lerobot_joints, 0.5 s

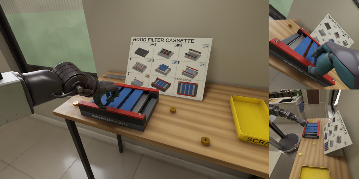R joints 35 84 52 20 -39 -28, 627 -330 94, 17 -6 -98, 94 -29 18, 33, tips 14 23 122, 24 71 123, 7 72 123, -8 32 78, -18 32 70. Torso joints 710. Base. Camera 171 -512 425, 85 13 -50, 12 -99 -6
{"j1.pos": 34.6, "j2.pos": 83.7, "j3.pos": 52.2, "j4.pos": 20.0, "j5.pos": -39.4, "j6.pos": -28.0, "grip.pos": 36, "thumb_x.pos": 14.4, "thumb_y.pos": 23.2, "thumb_z.pos": 121.9, "index_x.pos": 23.8, "index_y.pos": 71.1, "index_z.pos": 123.2, "middle_x.pos": 6.6, "middle_y.pos": 71.5, "middle_z.pos": 122.6, "ring_x.pos": -8.4, "ring_y.pos": 31.5, "ring_z.pos": 78.2, "little_x.pos": -18.5, "little_y.pos": 32.1, "little_z.pos": 70.4, "t1.pos": 709.5, "forward.pos": 0.0, "left.pos": 0.0, "turn_left.pos": 0.0}

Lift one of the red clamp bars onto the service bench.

{"j1.pos": 34.5, "j2.pos": 80.9, "j3.pos": 55.8, "j4.pos": 21.2, "j5.pos": -36.7, "j6.pos": -29.5, "grip.pos": 18, "thumb_x.pos": 15.0, "thumb_y.pos": 30.3, "thumb_z.pos": 121.9, "index_x.pos": 23.8, "index_y.pos": 62.1, "index_z.pos": 122.8, "middle_x.pos": 6.6, "middle_y.pos": 65.0, "middle_z.pos": 122.6, "ring_x.pos": -8.4, "ring_y.pos": 31.5, "ring_z.pos": 78.2, "little_x.pos": -17.9, "little_y.pos": 32.5, "little_z.pos": 70.4, "t1.pos": 709.6, "forward.pos": 0.0, "left.pos": 0.1, "turn_left.pos": 0.0}
